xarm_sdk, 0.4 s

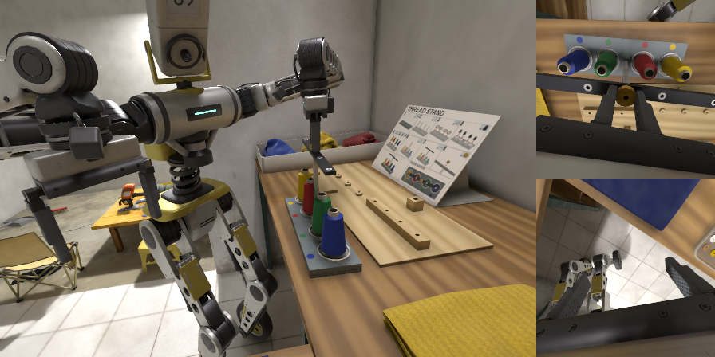R 310 -347 1037, 0 0 -100, 0 -100 0, 110. L 381 112 1051, 0 0 -100, -55 83 0, 26. Base. Camera 681 -445 1208, -60 72 -35, 79 61 -9
right.set_servo_cartesian([310.2, -347.4, 1037.4, 180.0, 0.0, 0.0])
right.set_gripper_position(850)
left.set_servo_cartesian([381.2, 112.5, 1050.9, 179.9, 0.0, -146.5])
left.set_gripper_position(202)
base.move(0.0, 0.0, 0.0)

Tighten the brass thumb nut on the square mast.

right.set_servo_cartesian([310.3, -347.4, 1037.4, 180.0, 0.0, 0.0])
left.set_servo_cartesian([381.3, 112.4, 1050.9, 180.0, -0.1, -198.2])
left.set_gripper_position(126)
base.move(-0.1, 0.0, 0.0)
